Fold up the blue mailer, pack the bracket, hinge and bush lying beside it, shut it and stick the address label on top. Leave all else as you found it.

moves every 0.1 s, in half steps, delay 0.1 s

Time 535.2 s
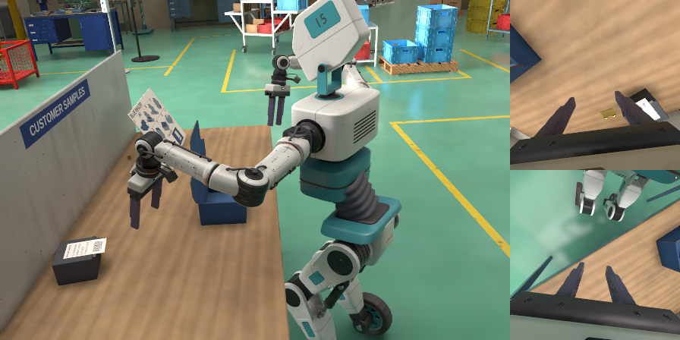C525 R509664716485597480442475423052e591611749 L401671546475595519462508408097e489630509

L393512529496498506500
L395512530496496506500
L395512530496496506500
L397512530496496506500
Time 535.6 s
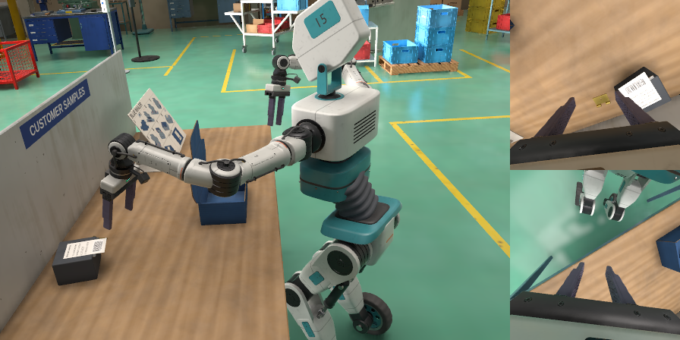C525 R509664716485597480442475423052e591611749 L379673551472595515464504407097e471629522

L407510529496498506500
L418508525496498506500
L432506523
L460504517498498504500
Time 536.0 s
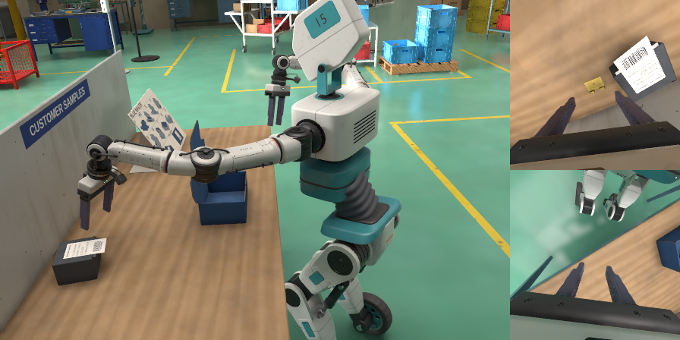C525 R509664716485597480441475423052e591611749 L360676555470594513465501406097e456627541

L485500509
L496498504
hold
hold
